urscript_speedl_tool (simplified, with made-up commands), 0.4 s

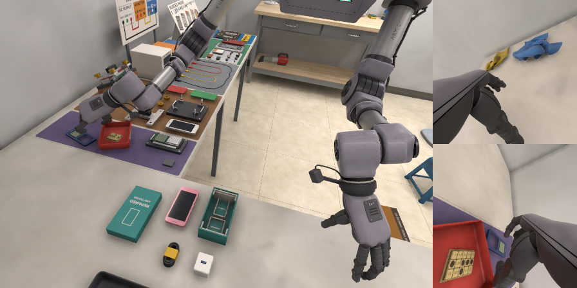R -391 533 670, -40 85 35, -75 -8 -66, 33, tips 15 14 110, 24 79 112, 5 44 74, -11 40 66, -27 37 60. L 314 488 243, -1 100 -1, -29 1 96, 96, tips 15 12 123, 26 -105 124, 5 -106 125, -16 -106 122, -40 -102 103. Base. Camera 585, 5 65 76, 100 -8 0

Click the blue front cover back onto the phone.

right: speedl(in_tool([-0.061, 0.090, 0.076, -0.23, -0.07, -0.36]), a=5)
right: rq_move(169)
right: set_thumb([0.000, 0.000, 0.000])
right: set_index([0.000, 0.000, 0.000])
right: set_middle([0.000, 0.000, 0.000])
right: set_ring([0.000, 0.000, 0.000])
right: set_little([0.000, 0.000, 0.000])
left: speedl(in_tool([0.000, 0.000, 0.000, 0.00, 0.00, 0.00]), a=5)
left: rq_move(0)
left: set_thumb([0.000, 0.000, 0.000])
left: set_index([0.000, 0.000, 0.000])
left: set_middle([0.000, 0.000, 0.000])
left: set_ring([0.000, 0.000, 0.000])
left: set_little([0.000, 0.000, 0.000])
set_base([0.000, 0.000, 0.000])
